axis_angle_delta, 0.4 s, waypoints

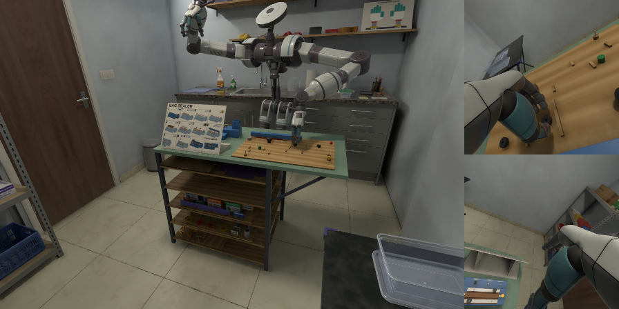R 650 -221 1494, 0 0 -100, 100 0 0, 119, tips 21 -14 152, 30 130 154, 6 130 155. L 550 485 875, -1 1 -100, -90 -44 0, 30, tips 21 -33 153, 34 -83 155, 9 -85 155. Base. Camera 1834 1043 1395, -70 -58 -41, -63 78 -4

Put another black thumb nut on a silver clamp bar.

right position: 0.0 0.0 0.0; rotation: -0.47 -0.57 -0.68 0.1; thumb: 0.0 0.0 0.0
left position: 0.0 0.0 -2.3; rotation: 0.08 -0.02 -1.00 0.6; gripper: 1.5; thumb: 0.0 -0.7 0.0; index: 0.0 1.0 0.0; middle: 0.0 1.0 0.0
base: 0.0 0.0 0.0
